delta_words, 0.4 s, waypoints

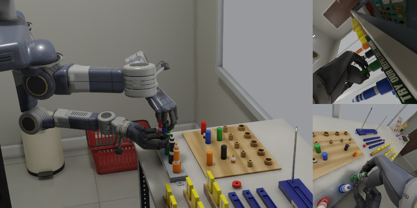R 10 779 1563, 5 100 7, 66 2 -75, 7, tips 15 35 124, 23 56 125, 6 58 125, -10 43 56, -22 42 51. L 5 835 1563, 100 5 8, -8 1 100, 12, tips 15 -33 124, 24 -60 126, 6 -61 125, -10 -43 56, -22 -42 51. Base. Camera 905, -2 41 91, 100 4 0

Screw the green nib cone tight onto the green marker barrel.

R near 1 cw 10 close 7t502513496i499493497m499493497r500500500l500500500 L right 0 cw 1 close 12t501482494i498511496m500509496r500501500l501501500 B500500500
